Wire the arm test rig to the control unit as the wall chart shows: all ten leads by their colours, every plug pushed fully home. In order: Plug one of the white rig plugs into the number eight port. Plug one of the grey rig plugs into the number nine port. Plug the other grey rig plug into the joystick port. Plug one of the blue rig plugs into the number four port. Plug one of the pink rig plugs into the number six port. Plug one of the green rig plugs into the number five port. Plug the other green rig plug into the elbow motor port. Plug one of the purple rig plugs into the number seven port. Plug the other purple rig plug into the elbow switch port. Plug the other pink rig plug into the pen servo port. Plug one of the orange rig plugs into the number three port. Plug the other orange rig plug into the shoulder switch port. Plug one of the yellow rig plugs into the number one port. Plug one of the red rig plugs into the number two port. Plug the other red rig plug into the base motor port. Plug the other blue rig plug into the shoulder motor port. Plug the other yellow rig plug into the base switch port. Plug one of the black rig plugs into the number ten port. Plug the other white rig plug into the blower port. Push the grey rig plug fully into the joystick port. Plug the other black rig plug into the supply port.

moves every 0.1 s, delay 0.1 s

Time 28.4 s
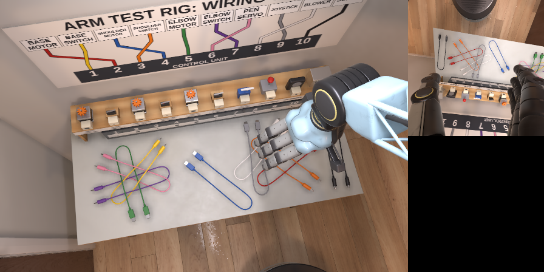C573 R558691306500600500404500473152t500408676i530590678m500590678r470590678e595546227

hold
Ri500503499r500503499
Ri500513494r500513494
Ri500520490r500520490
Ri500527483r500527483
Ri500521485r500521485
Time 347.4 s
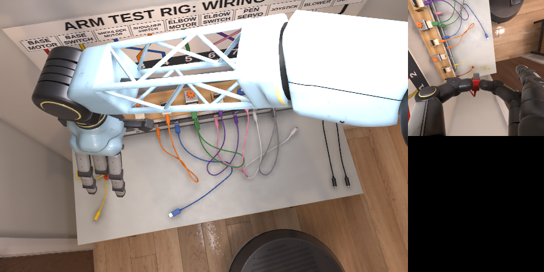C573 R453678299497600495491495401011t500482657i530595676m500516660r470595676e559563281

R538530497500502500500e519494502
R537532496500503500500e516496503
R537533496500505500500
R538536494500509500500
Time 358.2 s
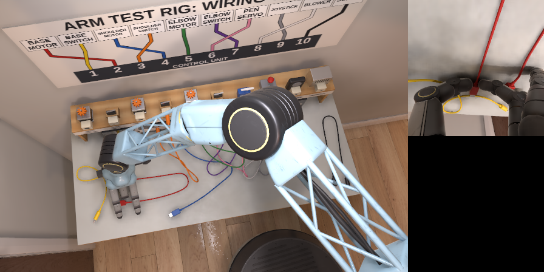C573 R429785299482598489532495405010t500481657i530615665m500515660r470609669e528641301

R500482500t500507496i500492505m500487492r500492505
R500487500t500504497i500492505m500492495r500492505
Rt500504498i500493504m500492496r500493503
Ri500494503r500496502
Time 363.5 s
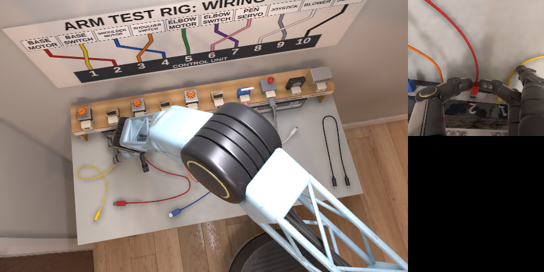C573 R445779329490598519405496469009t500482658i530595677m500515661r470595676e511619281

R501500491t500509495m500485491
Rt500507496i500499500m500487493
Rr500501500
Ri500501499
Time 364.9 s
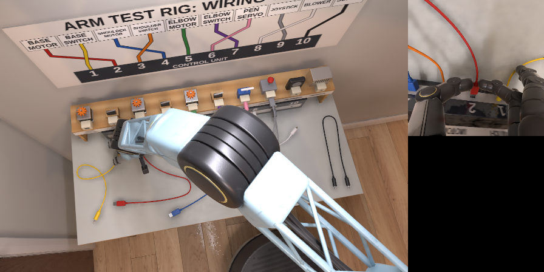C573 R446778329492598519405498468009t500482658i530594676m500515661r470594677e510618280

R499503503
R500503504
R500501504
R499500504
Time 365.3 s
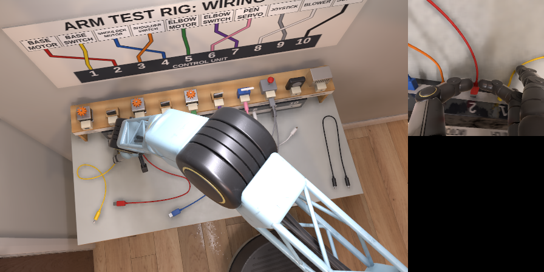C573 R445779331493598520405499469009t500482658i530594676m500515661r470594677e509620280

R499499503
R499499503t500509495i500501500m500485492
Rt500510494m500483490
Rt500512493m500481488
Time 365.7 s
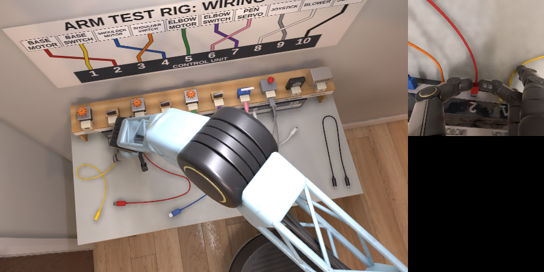C573 R445779331493598520405499469009t500482658i530594676m500514661r470594677e510620280

Rt500513493m500479487
R500499499t500515491m500476484
R501499494500499501500
R502499489499499501500
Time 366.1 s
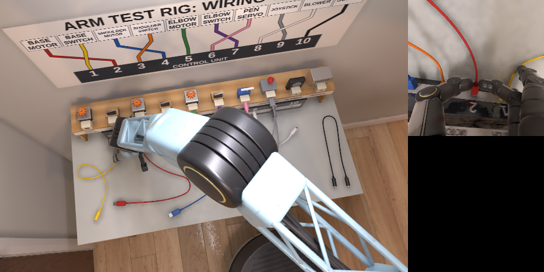C573 R445779331493598520405499469009t500482658i530595676m500514661r470594677e510620280

R503499487499500501500
R501499489
hold
R500500499
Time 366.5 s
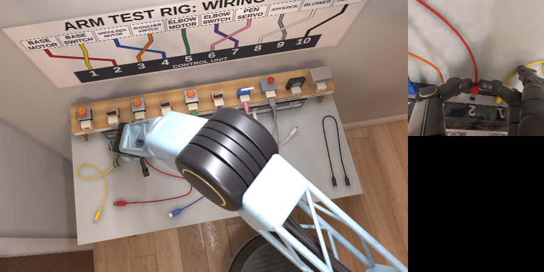C573 R446779326491598519405497469009t500482658i530595676m500514661r470594677e509617278

hold
hold
hold
hold
R501499501
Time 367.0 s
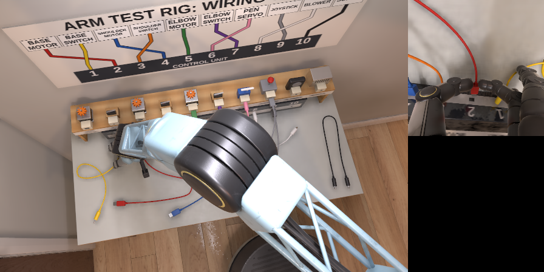C573 R446779326491598519405497469009t500482658i530595676m500514661r470594677e509617278

hold
R500499501
hold
hold
hold
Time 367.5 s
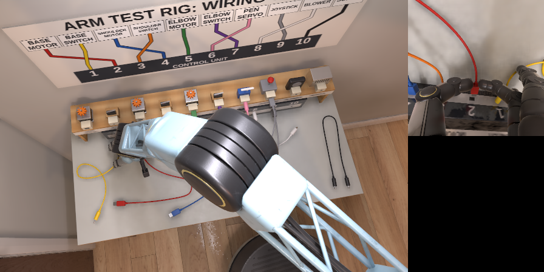C573 R446779326491598519405497469009t500482658i530595676m500514661r470594677e509617278

R501499501
R500498502500501500500
R500498503501502500500
R500498504
R500497503501501499500
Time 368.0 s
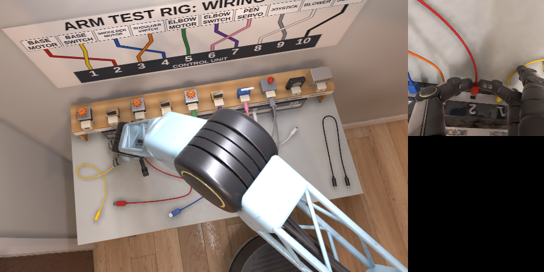C573 R446778327491598520404498470009t500482658i530595676m500514661r470594677e509617278

R501497504501502499500
R500499503
R499501503
R499502504
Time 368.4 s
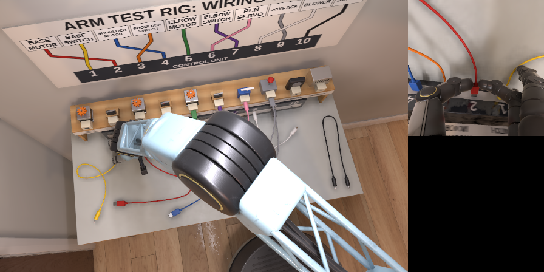C573 R446778329493597521404499472009t500482658i530595676m500514661r470594677e508617277

R499502504
R499501504
R500500504
R500500503
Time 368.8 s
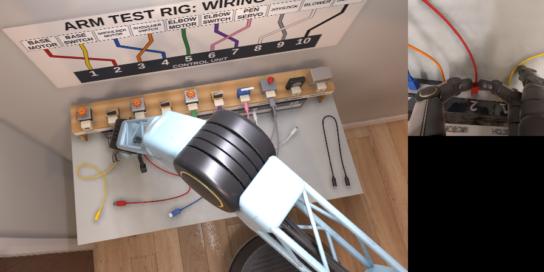C573 R445778331493597521404499472009t500482659i530595676m500514661r470594677e509619278

hold
hold
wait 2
R499500502
R498500503
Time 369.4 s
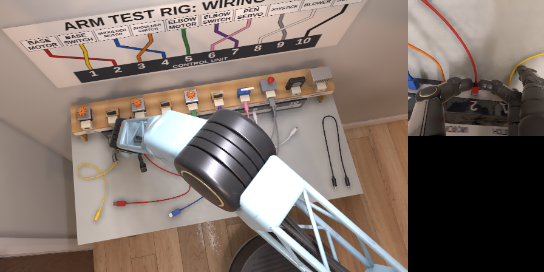C573 R445778331493597521404499472009t500482659i530595676m500514661r470594677e509619278

R497500504
R497500505
R497500506
R498499506
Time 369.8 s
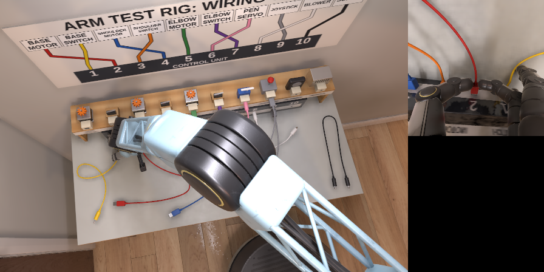C573 R445779332493597521404499473009t500482659i530595676m500514661r470594677e509620279

R498499507
R498499508
R497498510
R497498510
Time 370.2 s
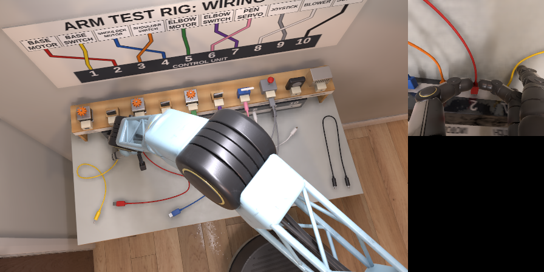C573 R444779333493598521404499473009t500482659i530595676m500514661r470594677e509621279

R497498511
hold
hold
hold
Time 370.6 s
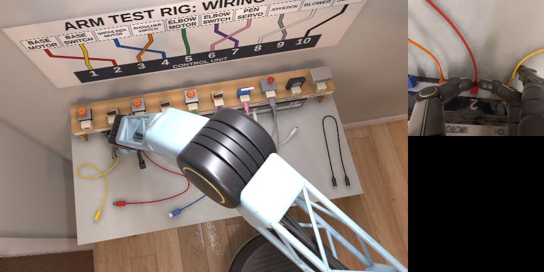C573 R444779334493597521404499473009t500482659i530595676m500514661r470594677e509622280

hold
R499499504t500514491i500502499m500478486r500503498
R500500500499500500500t500507495i500514493m500489492r500515492
R501502498496500502500t500499499i500517491m500501498r500524486
R501503497494499504500t500496500i500520488m500506499r500521486
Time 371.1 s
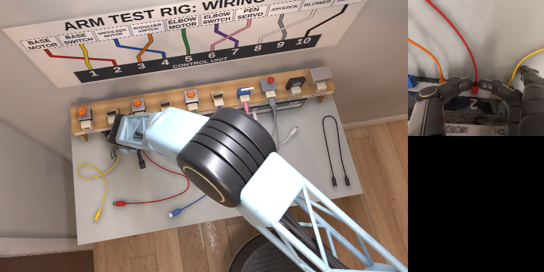C573 R444779334493598520404498473009t500482658i530604672m500514661r470604672e509621280

R500503497493499504500t500495500i500514490m500507500r500514490
R499503498493499504500i500512491
Rt500498500i500507493m500502500
Rr500505496
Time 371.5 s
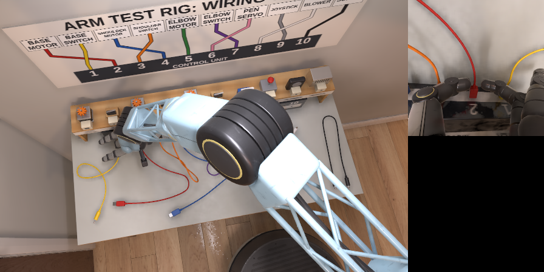C573 R444781333487598511404490473020t500478658i530622660m500521660r470620661e517623289

R500499500i500504496m500499500r500505496
Rt500503500i500504496m500498500r500503497
R501500501t500505500m500495500
R501500501t500505500m500495500
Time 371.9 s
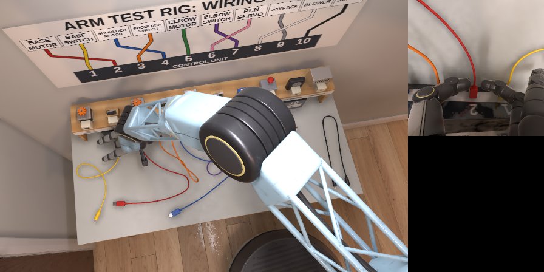C573 R444781333487598511404490472018t500478658i530620661m500519660r470623659e518624290

Rt500504500m500495500
Rt500499500m500495500
Rm500495500
Rm500495500
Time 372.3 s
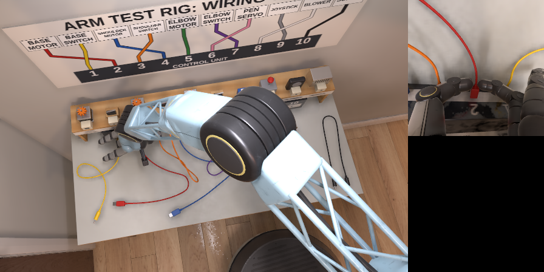C573 R444781333486598511404490472009t500481658i530620662m500513660r470621660e518624290

Rm500495500
Rt500502499m500499499
Rt500505498i500503498m500496497r500501499
Ri500499500m500497498r500498502
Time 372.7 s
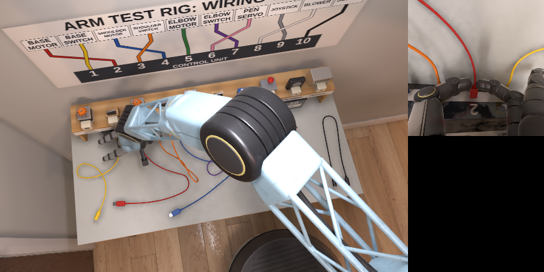C573 R444781333487598511404490472006t500480658i530620662m500510660r470621660e518624290

R499499503i500498502r500497503
R498498506i500495504r500497502
R498498509500501501500i500492506r500497502
R498498511t500503499i500494504m500496498r500498502
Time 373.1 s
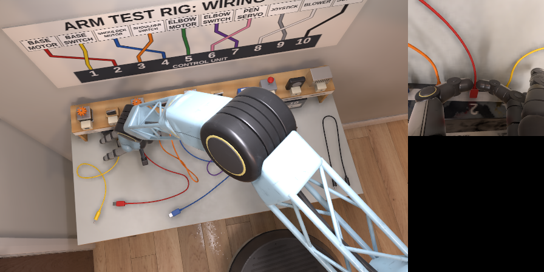C573 R444781333487599511404490473004t500482657i530617664m500510660r470615665e518624290

Rt500504499i500494504m500494498r500499501
Ri500492505m500494497r500498501
R498498509500499500500t500505498i500492505m500493496r500497502
Ri500492505m500492496r500497502
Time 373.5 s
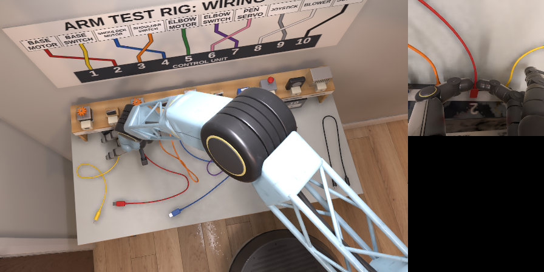C573 R444781333486598511404489473004t500482658i530607670m500510660r470611668e518625290

Ri500494503r500495503
Rt500505498i500495502
R499498506t500504498i500501499m500495497r500499500
R500499502t500500499i500514492m500502499r500510493
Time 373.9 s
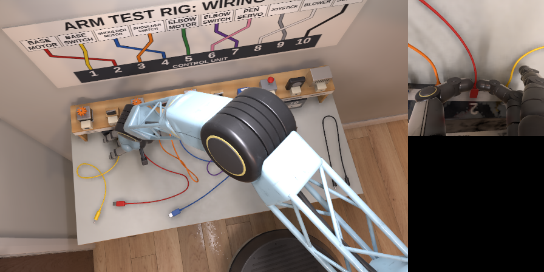C573 R444781333486598511404490473004t500482657i530599674m500510660r470606671e518625290

R500500500t500496500i500522485m500509500r500514490
R500499499t500495501i500520485m500510500r500514489
R501493495t500494501m500509500r500510492
R503483491500499500500t500500501m500501500
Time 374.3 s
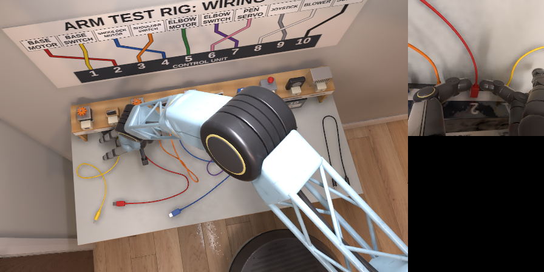C573 R444781333486598511404489473016t500479658i530621660m500518660r470620661e518624290

R502474489500493500500t500498500m500502500
R501469488500486499500t500496500m500504501
R500464487501478499500t500494500m500506501e520472507
R499457485501472499500m500504500
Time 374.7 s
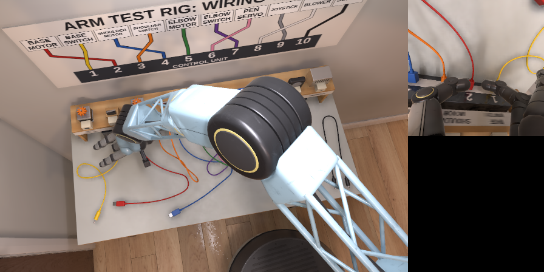C573 R444769328485598510409490459023t500476658i530624657m500522660r470625657e521614289

R499452483501468500500
R498451481501465500500
R496463473501464500500
R494480464501464500500
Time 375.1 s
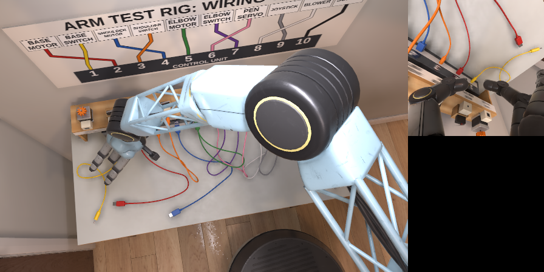C573 R443749320482598504440492420029t500472658i530624657m500525660r470625657e533600293

R492496455501464501500
R491505449501464501500
R491510447501465501500
R491511448501466502500
